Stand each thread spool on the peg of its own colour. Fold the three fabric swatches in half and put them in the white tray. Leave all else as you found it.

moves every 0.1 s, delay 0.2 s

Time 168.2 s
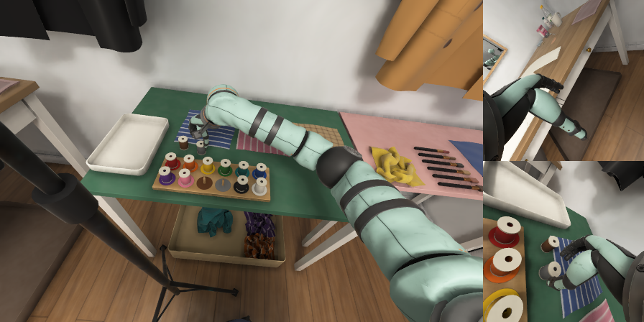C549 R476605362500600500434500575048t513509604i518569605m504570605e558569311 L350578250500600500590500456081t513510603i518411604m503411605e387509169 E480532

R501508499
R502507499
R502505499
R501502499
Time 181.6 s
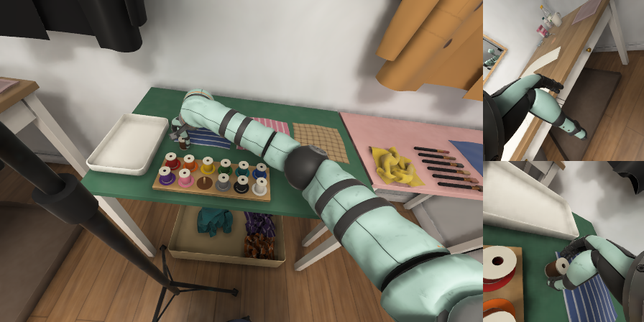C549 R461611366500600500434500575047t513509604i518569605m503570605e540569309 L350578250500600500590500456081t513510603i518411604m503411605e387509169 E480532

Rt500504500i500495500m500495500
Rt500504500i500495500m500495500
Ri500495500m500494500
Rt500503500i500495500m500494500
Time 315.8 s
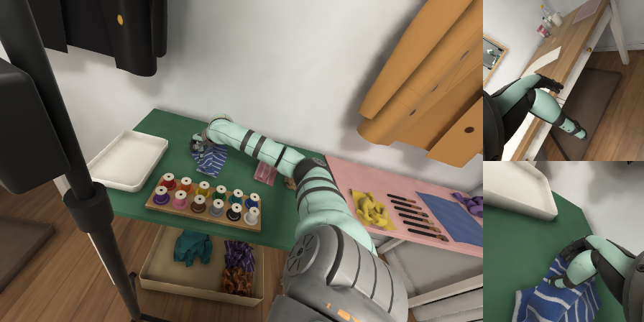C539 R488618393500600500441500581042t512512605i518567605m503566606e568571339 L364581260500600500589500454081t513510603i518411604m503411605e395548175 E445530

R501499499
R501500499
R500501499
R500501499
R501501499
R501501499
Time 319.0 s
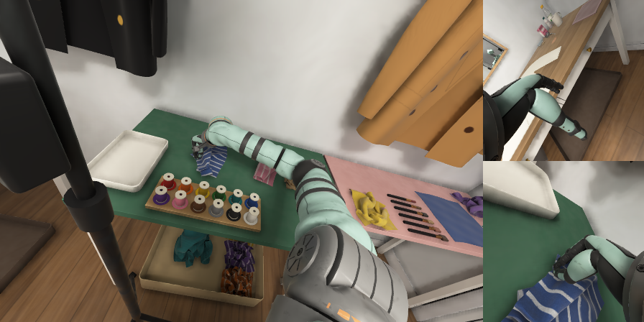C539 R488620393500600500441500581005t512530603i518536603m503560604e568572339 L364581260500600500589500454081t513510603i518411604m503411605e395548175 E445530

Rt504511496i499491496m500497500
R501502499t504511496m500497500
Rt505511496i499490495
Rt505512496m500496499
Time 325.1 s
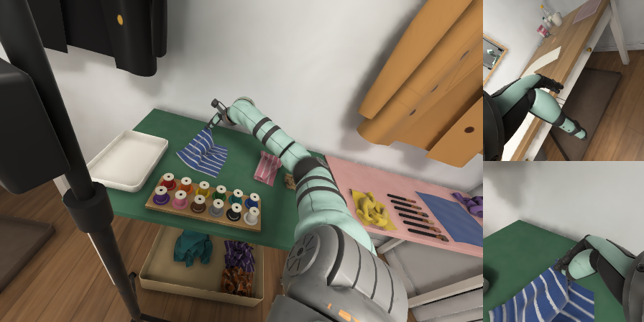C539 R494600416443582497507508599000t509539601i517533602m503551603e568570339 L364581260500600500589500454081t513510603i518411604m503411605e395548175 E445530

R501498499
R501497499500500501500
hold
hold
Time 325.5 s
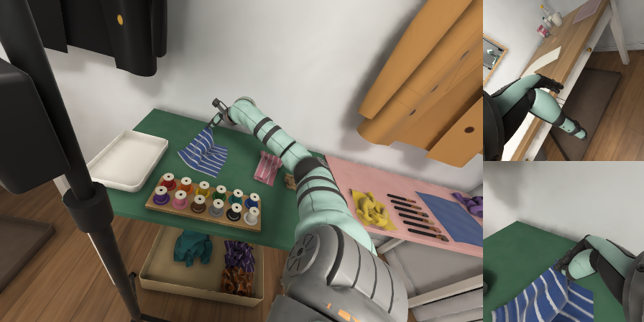C539 R494600417443582498508509599000t509539601i517533602m503551603e568570339 L364581260500600500589500454081t513510603i518411604m503411605e395548175 E445530

R501498498500501501500
R503497498500501503500
R505496498500502505500
R506496498500503507500
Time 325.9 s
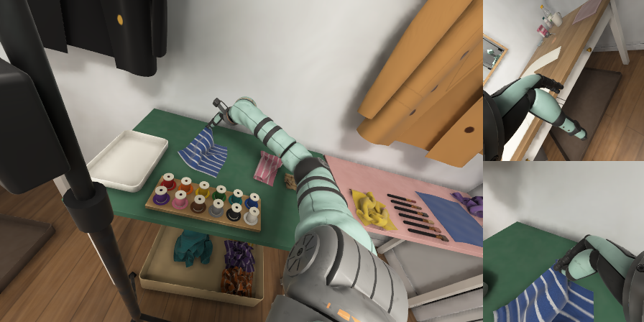C539 R494600417442581498509509599000t509539601i517533602m503551603e568570339 L364581260500600500589500454081t513510603i518411604m503411605e395548175 E445530

R508497498500504510500
R509498498500504511500
R509499497500505511500
R508500497500505511500
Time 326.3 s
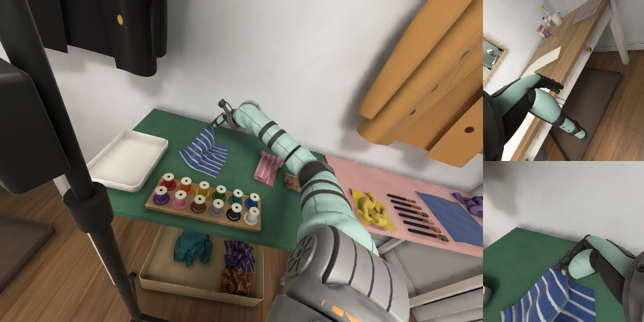C539 R497599417431573501512510599000t509539601i517533602m503551603e574572336 L364581260500600500589500454081t513510603i518411604m503411605e395548175 E445530

R507500498500504510500
R506500498500503509500
R504500498500502506500
R503501498500502504500
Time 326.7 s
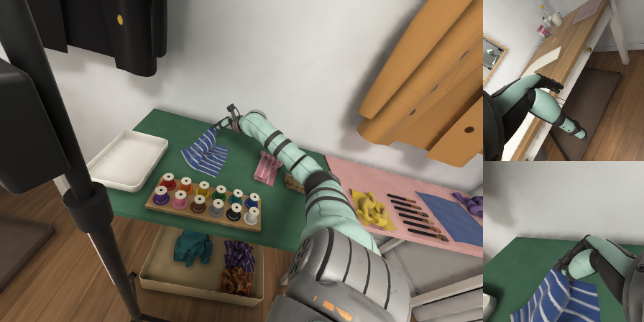C539 R500599416422562505517513598000t509539601i517533602m503551603e577576333 L364581260500600500589500454081t513510603i518411604m503411605e395548175 E445530

hold
R501498499
R501498499
hold
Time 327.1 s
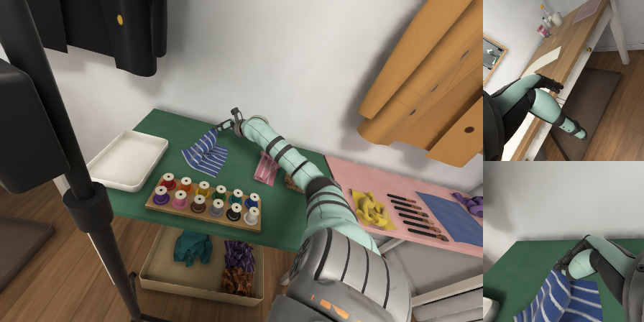C539 R501600416418557507519514597000t509539601i517533602m503551603e578578331 L364581260500600500589500454081t513510603i518411604m503411605e395548175 E445530

hold
R499498498
R498498498
R496498499500499499500
R495498499
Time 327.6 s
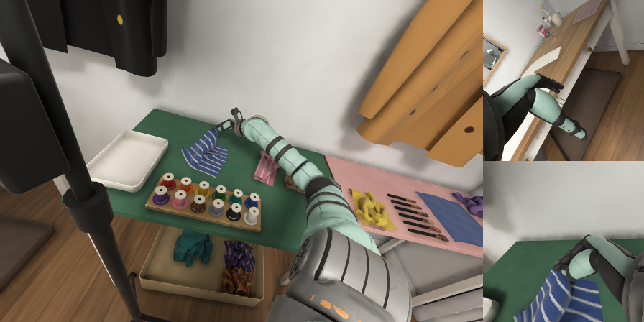C539 R501600416418557507519514597000t509539601i517533602m503551603e578578331 L364581260500600500589500454081t513510603i518411604m503411605e395548175 E445530

R493498499501498498500
R491498499501498497500
R488498500500498497500
R487500500500497497500
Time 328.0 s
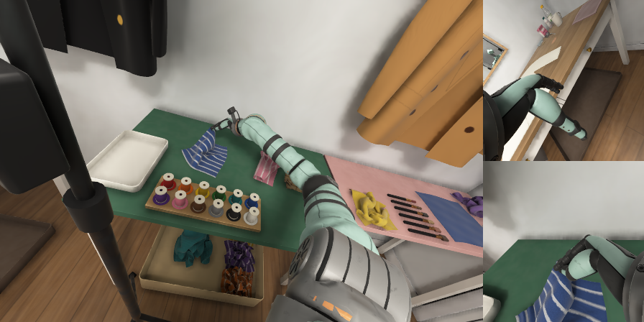C539 R497600416420560506516513598000t509539601i517533602m503551603e576578333 L364581260500600500589500454081t513510603i518411604m503411605e395548175 E445530

R486501500501497496500
R485502500501497496500
R486503499500497496500
R487503499500497496500
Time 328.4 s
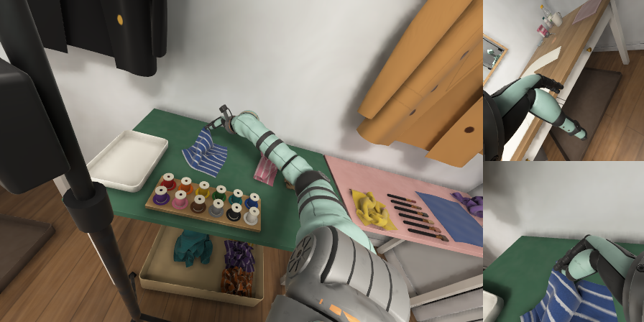C539 R492602417423564503513512598000t509539601i517533602m503551603e571578335 L364581260500600500589500454081t513510603i518411604m503411605e395548175 E445530

R489503499501498497500
R491502499501498498500
R493501499500498498500
R495501498500499498500
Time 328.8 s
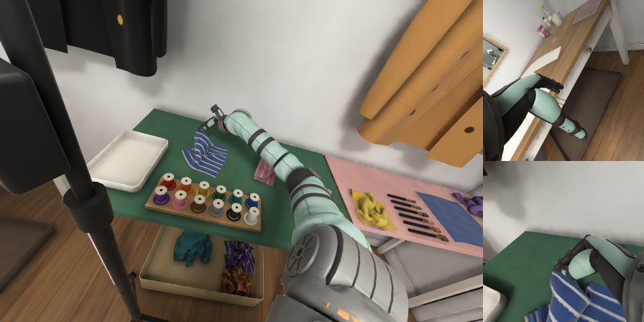C539 R486604417426567500510511599000t509539601i517533602m503551603e566578337 L364581260500600500589500454081t513510603i518411604m503411605e395548175 E445530

R497500498
R499500499
R500499499
hold
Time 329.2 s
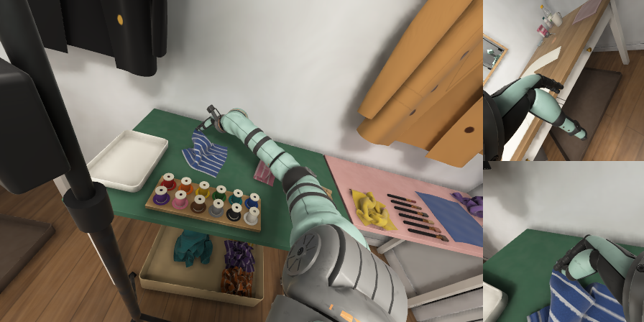C539 R484605417428569499509511599000t509539601i517533602m503551603e563579337 L364581260500600500589500454081t513510603i518411604m503411605e395548175 E445530

hold
R498498498500499499500
R496498498
R494499498500498499500
R493499497500498498500
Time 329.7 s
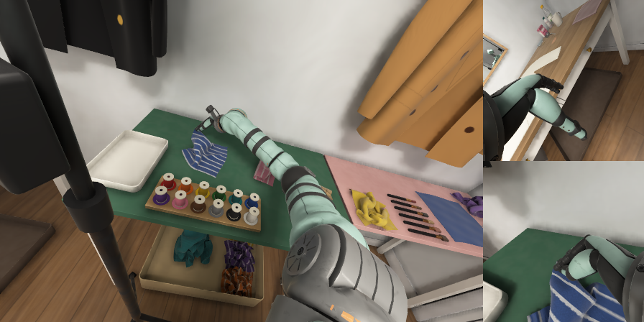C539 R483606417428570498508511599000t509539601i517533602m503551603e562579338 L364581260500600500589500454081t513510603i518411604m503411605e395548175 E445530

R492499497500498498500
R491499497500498498500
R491500497500498498500
R491499497501497498500
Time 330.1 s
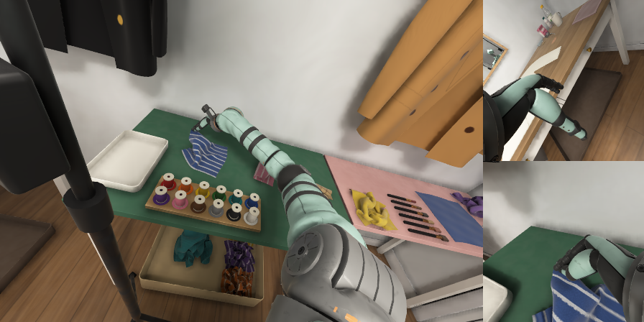C539 R480606416430571496505511599000t509539601i517533602m503551603e560578338 L364581260500600500589500454081t513510603i518411604m503411605e395548175 E445530

R492499497
R493499497500499499500
R496499497500499499500
R498499498500499499500
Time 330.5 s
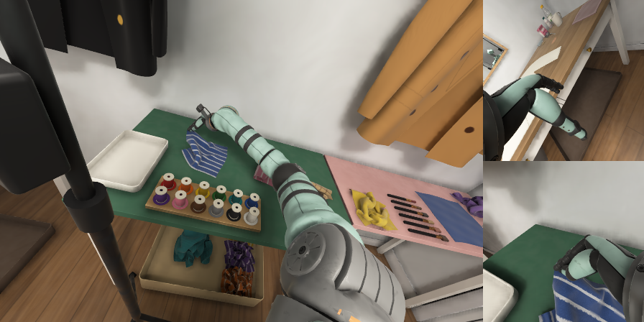C539 R476607416432573494502510599000t509539601i517533602m503551603e555579339 L365581260500600500589500454081t513510603i518411604m503411605e395548175 E445530

hold
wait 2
R501497498
R502496498500500501500
R503495498500501502500
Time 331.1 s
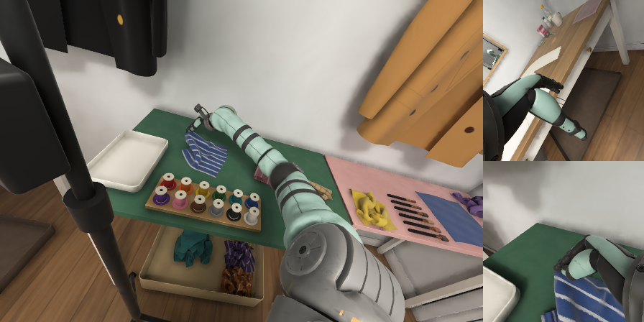C539 R475607415433574493501510599000t509539601i517533602m503551603e555579339 L364581260500600500589500454081t513510603i518411604m503411605e395548175 E445530

R504495498500501502500
R506494498500501502500
R507493498500502503500
R509493498500502504500
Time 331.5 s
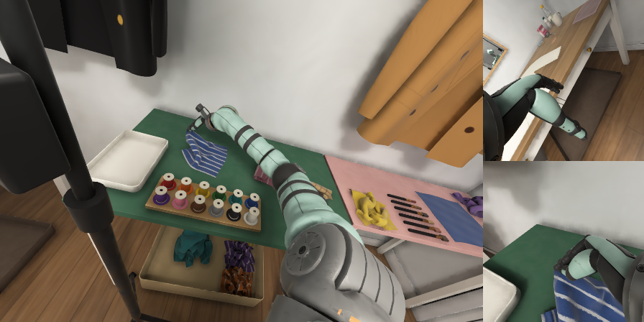C539 R476606415431573494502511599000t509539601i517533602m503551603e556579339 L364581260500600500589500454081t513510603i518411604m503411605e395548175 E445530

R511493497500503505500
R512491497500503506500
R513491497500503506500
R514493497500503506500
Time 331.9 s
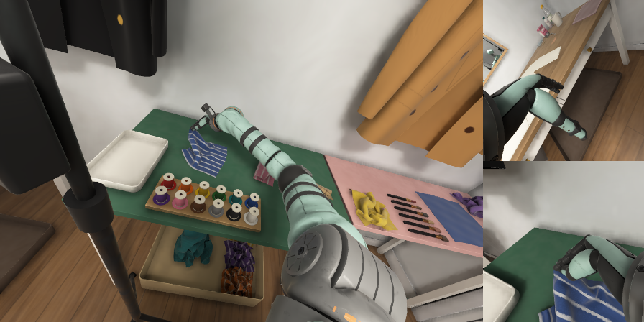C539 R481604415426568497505511599000t509539601i517533602m503551603e563579337 L365581260500600500589500454081t513510603i518411604m503411605e395548175 E445530

R514493497500503506500
R515494497500504506500
R516495497500504506500
R516497497500503506500
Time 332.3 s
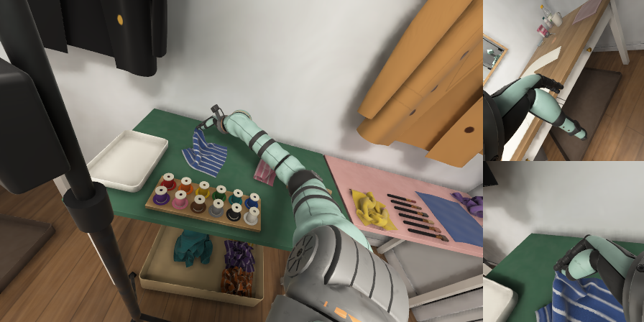C539 R486601414420561500509512599000t509539601i517533602m503551603e570579335 L364581260500600500589500454081t513510603i518411604m503411605e395548175 E445530

R516498498500503506500
R515500498500504506500
R515502497500504506500
R515503497500503506500
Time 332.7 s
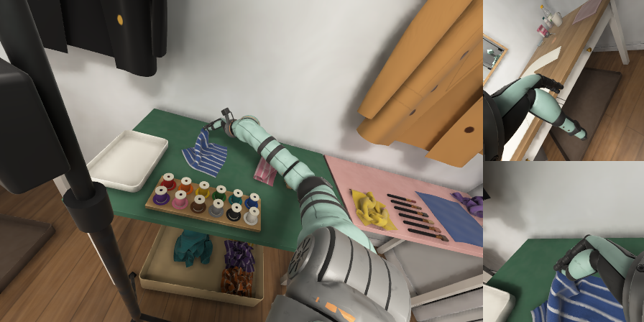C539 R492600414416554504513513598000t509539601i517533602m503551603e575581332 L364581260500600500589500454081t513510603i518411604m503411605e395548175 E445530

R515504498501503504500
R513506498500503502500
R512506498500502501500
R510505498
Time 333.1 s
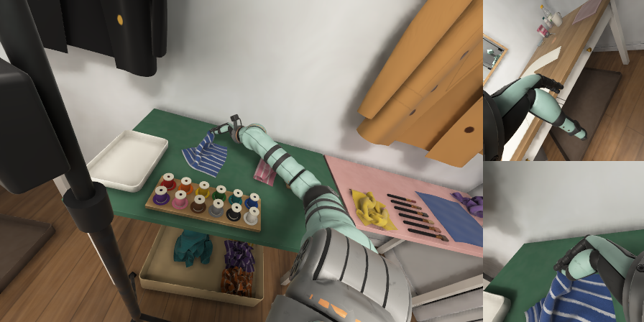C539 R499602413412547509517514598000t509539601i517533602m503551603e579584328 L364581260500600500589500454081t513510603i518411604m503411605e395548175 E445530

R509505498500502500500
R508505498
R506504498
R505503498500501500500m500499500
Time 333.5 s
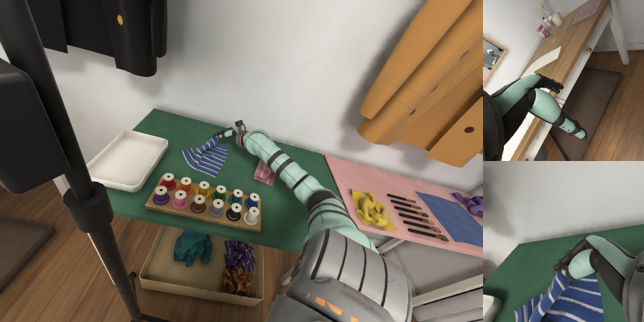C539 R503606413412546511520514597000t509539601i517533602m503551603e582586325 L364581260500600500589500454081t513510603i518411604m503411605e395548175 E445530

R504502499
R502501499
R501500498t506508497
hold
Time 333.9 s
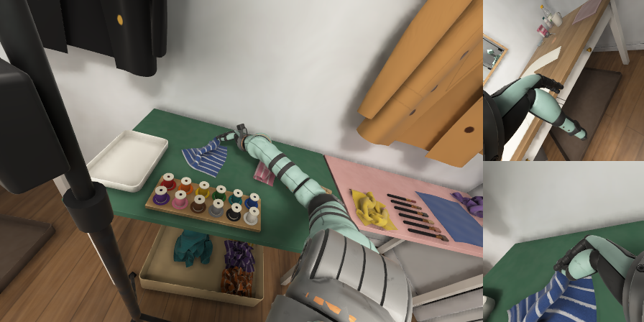C539 R506608413412546512521514597000t509539601i517533602m503551603e583587324 L364581260500600500589500454081t513510603i518411604m503411605e395548175 E445530

hold
hold
R502499499500501499500
R504499500
R506500500
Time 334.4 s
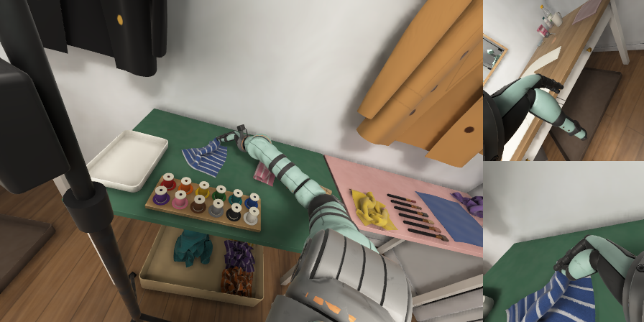C539 R506609413412546513521514597000t509539601i517533602m503551603e583587324 L364581260500600500589500454081t513510603i518411604m503411605e395548175 E445530

R507502500499501499500
R508504500
R509504500499501499500
R509504500
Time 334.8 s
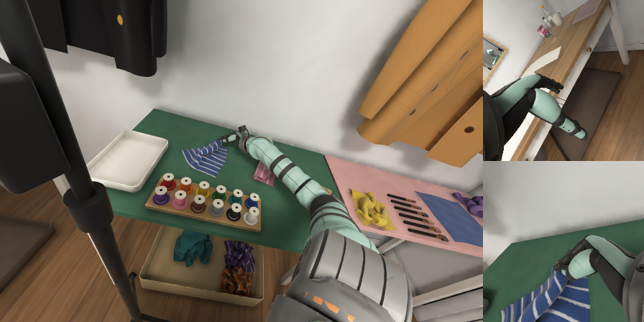C539 R509610414413548513523515596000t509539601i517533602m503551603e584586324 L364581260500600500589500454081t513510603i518411604m503411605e395548175 E445530

R507503500500501499500
R505502500500501499500
R503501499
R502500499
